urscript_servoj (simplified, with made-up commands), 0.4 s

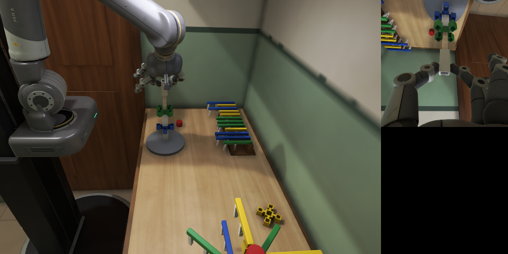R joints -15 0 -23 122 12 86 128, 437 103 303, -5 59 -81, -100 -6 2, 18, tips 0 -22 175, 30 99 175, 0 19 178, -30 103 173. Torso joints 725. Base. Camera 473 -698 675, 7 81 -58, 100 -6 4
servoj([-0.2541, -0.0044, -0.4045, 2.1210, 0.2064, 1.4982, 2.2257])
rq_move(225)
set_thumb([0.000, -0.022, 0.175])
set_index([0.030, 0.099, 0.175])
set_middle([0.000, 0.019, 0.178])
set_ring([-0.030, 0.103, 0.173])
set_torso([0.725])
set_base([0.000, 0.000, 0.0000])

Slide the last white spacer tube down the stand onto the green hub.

servoj([-0.2388, 0.0744, -0.4074, 2.1984, 0.3151, 1.3724, 2.1521])
rq_move(250)
set_thumb([0.000, -0.013, 0.173])
set_index([0.030, 0.098, 0.175])
set_middle([0.000, 0.006, 0.173])
set_ring([-0.030, 0.108, 0.170])
set_base([0.000, 0.000, 0.0001])
